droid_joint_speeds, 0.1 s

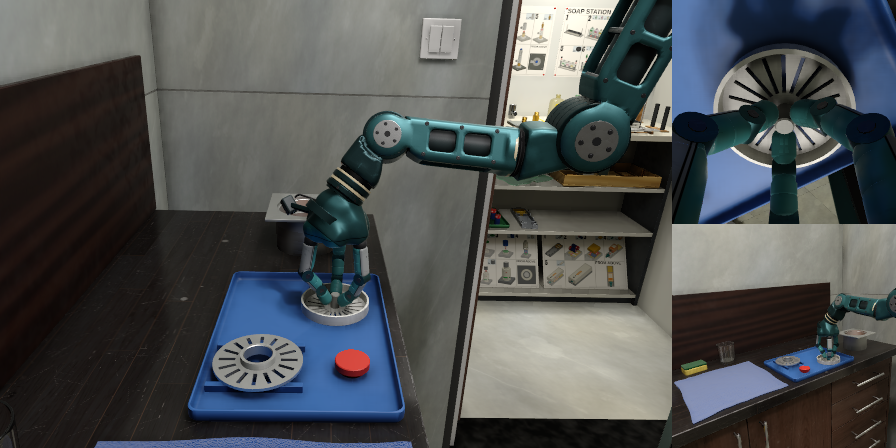R joints -15 10 83 22 -59 145, 475 146 30, 0 0 -100, -70 -71 0, 12, tips 0 -14 153, 12 7 153, -13 7 153. Torso joints 845. Base. Camera 233 798 421, 33 -87 -37, -93 -36 3

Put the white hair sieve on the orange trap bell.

[0.00, -0.01, 0.01, 0.00, 0.00, 0.00, 1.00, 0.000, 0.049, -0.028, -0.057, -0.036, -0.046, 0.063, -0.037, -0.040, 0.000, 0.000, 0.000, 0.00]
